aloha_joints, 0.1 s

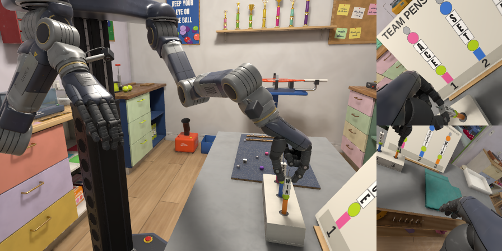R joints 83 29 -75 140 29 -104 18, 355 -240 249, 0 0 -100, 100 0 0, 96, tips 15 -12 123, 21 106 124, 4 106 125, -13 107 122, -28 104 102. L joints -20 54 -11 43 -21 -76 57, 669 26 147, 0 0 -100, -89 -45 0, 5, tips 15 -32 124, 16 -58 125, 6 -44 72, -9 -41 65, -21 -39 58. Torso joints 668. Base. Camera 826 -493 412, -64 72 -28, 75 66 -2
[-0.357, 0.950, -0.201, 0.759, -0.371, -1.324, 0.998, 0.05, 0.015, -0.032, 0.124, 0.016, -0.058, 0.125, 0.006, -0.044, 0.072, -0.009, -0.041, 0.065, -0.021, -0.039, 0.058, 1.446, 0.505, -1.307, 2.443, 0.500, -1.819, 0.315, 1.00, 0.015, -0.012, 0.123, 0.021, 0.106, 0.124, 0.004, 0.106, 0.125, -0.013, 0.107, 0.122, -0.028, 0.104, 0.102, 0.668, 0.000, 0.000, 0.000]

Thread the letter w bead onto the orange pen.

[-0.357, 0.951, -0.200, 0.758, -0.371, -1.324, 0.998, 0.07, 0.014, -0.031, 0.124, 0.015, -0.062, 0.126, 0.006, -0.044, 0.072, -0.010, -0.041, 0.065, -0.021, -0.039, 0.058, 1.446, 0.505, -1.307, 2.443, 0.500, -1.819, 0.315, 1.00, 0.015, -0.012, 0.123, 0.021, 0.106, 0.124, 0.004, 0.106, 0.125, -0.013, 0.107, 0.122, -0.028, 0.104, 0.102, 0.668, 0.000, 0.000, 0.000]
